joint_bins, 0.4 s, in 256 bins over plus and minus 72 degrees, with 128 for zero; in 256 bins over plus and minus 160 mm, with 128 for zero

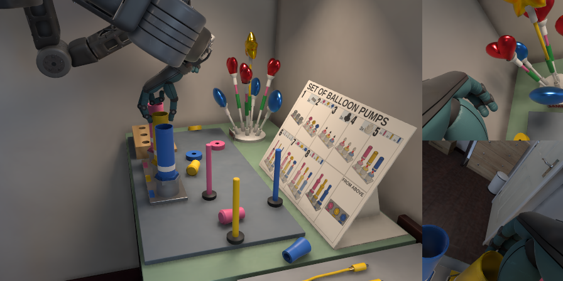R joints 56 15 -87 86 94 -87 -98, 328 29 964, 0 -1 -100, -98 21 -1, 38, tips 15 20 124, 24 72 125, 6 73 125, -10 41 59. L joints -3 13 2 119 -8 -86 36, 477 351 1014, 0 -1 -100, -81 -58 1, 56, tips 15 -11 125, 23 -82 126, 6 -83 125, -10 -40 66. Torso joints 532. Base. Camera 209 -912 1285, 25 89 -38, 96 -27 -1

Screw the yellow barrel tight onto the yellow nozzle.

116 151 135 155 107 170 198 61 128 128 128 128 128 128 128 128 128 128 129 126 128 128 128 128 128 128 128 151 128 128 128 128 128 128 128 128 128 128 128 128 128 128 128 128
